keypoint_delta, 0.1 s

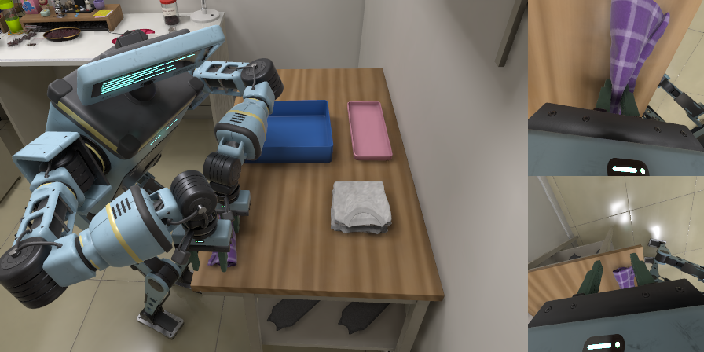R -153 737 543, 1 100 -1, -100 1 9, 50. L -130 847 742, 0 100 0, -99 0 10, 16. Base. Camera 874, -3 67 74, 100 5 0

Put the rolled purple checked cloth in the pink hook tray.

R500499500 L500495500508500499492500501 B500500500
